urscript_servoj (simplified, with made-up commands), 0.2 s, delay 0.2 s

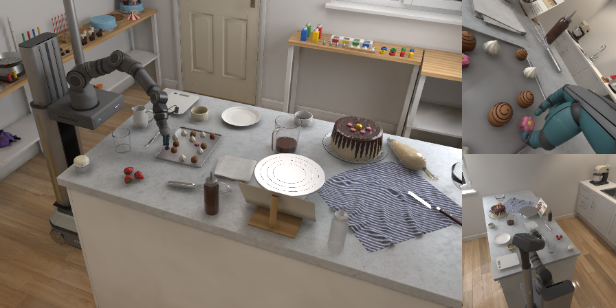R joints -14 60 -45 64 15 40 43, 641 -168 29, 0 0 -100, 56 -83 0, 18, tips 13 18 104, 13 60 106, 6 36 62. Torso joints 576. Base. Camera 1551 -1644 1162, -31 76 -57, 92 38 1
servoj([-0.2497, 1.0466, -0.7842, 1.1253, 0.2547, 0.6932, 0.7528])
rq_move(198)
set_thumb([0.013, 0.018, 0.104])
set_index([0.013, 0.060, 0.106])
set_middle([0.006, 0.036, 0.062])
set_torso([0.576])
set_base([0.000, 0.000, 0.0000])

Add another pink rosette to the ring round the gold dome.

servoj([-0.2473, 1.0668, -0.7783, 1.1248, 0.2582, 0.6750, 0.7611])
set_thumb([0.013, 0.018, 0.105])
set_base([0.000, 0.000, 0.0002])
